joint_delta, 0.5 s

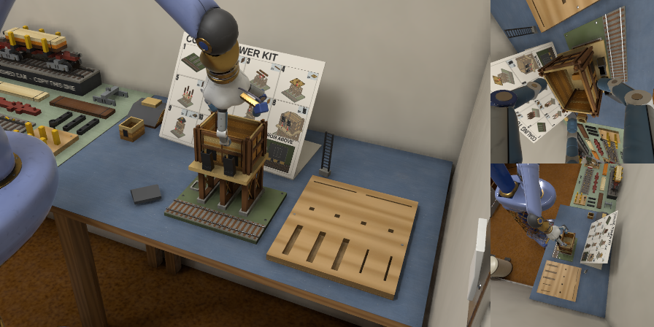R joints 32 32 -34 107 57 54 129, 401 -356 224, 44 9 -89, -61 76 -22, 88, tips 0 -52 146, 45 26 147, -45 26 147. Torso joints 572. Base. Camera -429 -750 733, 76 33 -56, 41 -91 1

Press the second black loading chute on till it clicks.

R506511508507517487481501t500500500i500501500m500500500 B500500500
